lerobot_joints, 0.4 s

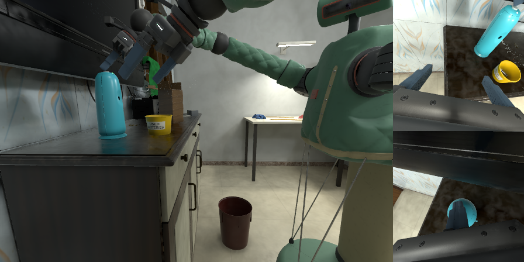R joints 118 9 -110 75 94 -49 -138, 967 188 1196, 58 32 -75, 49 -87 0, 0. L joints 101 75 -87 123 70 -60 -140, 755 381 1135, 72 -18 -67, -24 -97 1, 110. Torso joints 604. Base. Camera 598 786 1077, 9 -98 -17, -100 -9 -2
{"right_j1.pos": 117.9, "right_j2.pos": 9.4, "right_j3.pos": -110.2, "right_j4.pos": 75.3, "right_j5.pos": 94.0, "right_j6.pos": -48.8, "right_j7.pos": -138.4, "right_grip.pos": 0, "left_j1.pos": 100.6, "left_j2.pos": 75.1, "left_j3.pos": -86.6, "left_j4.pos": 122.5, "left_j5.pos": 70.5, "left_j6.pos": -60.5, "left_j7.pos": -140.1, "left_grip.pos": 100, "t1.pos": 604.4, "forward.pos": 0.0, "left.pos": 0.0, "turn_left.pos": 0.0}

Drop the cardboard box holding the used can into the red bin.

{"right_j1.pos": 121.6, "right_j2.pos": 10.4, "right_j3.pos": -109.0, "right_j4.pos": 75.7, "right_j5.pos": 97.5, "right_j6.pos": -52.0, "right_j7.pos": -139.8, "right_grip.pos": 32, "left_j1.pos": 100.7, "left_j2.pos": 75.3, "left_j3.pos": -86.5, "left_j4.pos": 122.9, "left_j5.pos": 70.4, "left_j6.pos": -60.6, "left_j7.pos": -139.9, "left_grip.pos": 100, "t1.pos": 605.3, "forward.pos": 0.1, "left.pos": 0.0, "turn_left.pos": 0.0}
